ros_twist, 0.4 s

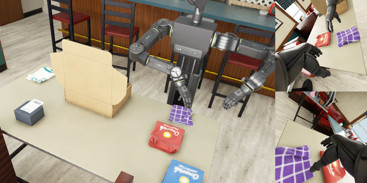R 436 103 136, 4 5 -100, 54 84 6, 80, tips 12 -7 104, 18 84 106, 3 86 106, -11 86 103, -24 85 87. L 427 357 212, 0 0 -100, -64 76 0, 59, tips 13 -4 105, 18 -75 106, 3 -75 105, -10 -76 102, -23 -77 91. Base. Camera 1671 240 1031, -77 -28 -58, -40 91 9

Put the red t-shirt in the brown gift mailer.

right_twist: {linear: {x: 0.060, y: -0.085, z: -0.001}, angular: {x: 0.21, y: -0.26, z: -0.61}}
right_gripper: {position: 0.080}
right_thumb: {thumb_x: 0.000, thumb_y: 0.000, thumb_z: 0.000}
right_index: {index_x: 0.000, index_y: 0.000, index_z: 0.000}
right_middle: {middle_x: 0.000, middle_y: 0.000, middle_z: 0.000}
right_ring: {ring_x: 0.000, ring_y: 0.000, ring_z: 0.000}
right_little: {little_x: 0.000, little_y: 0.000, little_z: 0.000}
left_twist: {linear: {x: 0.000, y: 0.000, z: 0.000}, angular: {x: 0.00, y: 0.00, z: 0.00}}
left_gripper: {position: 0.060}
left_thumb: {thumb_x: 0.000, thumb_y: 0.000, thumb_z: 0.000}
left_index: {index_x: 0.000, index_y: 0.000, index_z: 0.000}
left_middle: {middle_x: 0.000, middle_y: 0.000, middle_z: 0.000}
left_ring: {ring_x: 0.000, ring_y: 0.000, ring_z: 0.000}
left_little: {little_x: 0.000, little_y: 0.000, little_z: 0.000}
cmd_vel: {linear: {x: 0.000, y: 0.000}, angular: {z: 0.000}}
